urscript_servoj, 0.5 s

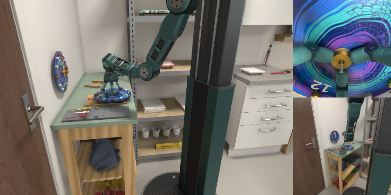R joints 59 21 82 -30 -76 -131, 277 -424 896, 0 1 -100, 30 95 1, 26, tips 0 -23 136, 18 11 135, -17 10 136. Torso joints 772. Base. Camera 582 684 1330, -41 -83 -38, -89 45 0
servoj([1.0230, 0.3734, 1.4251, -0.5179, -1.3350, -2.2909])
rq_move(210)
set_thumb([0.000, -0.023, 0.136])
set_index([0.018, 0.011, 0.135])
set_middle([-0.017, 0.010, 0.136])
set_torso([0.772])
set_base([0.000, 0.000, 0.0000])

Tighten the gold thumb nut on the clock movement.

servoj([1.1027, 0.3072, 1.5262, -0.1546, -1.1475, -2.9136])
rq_move(211)
set_thumb([0.000, -0.022, 0.136])
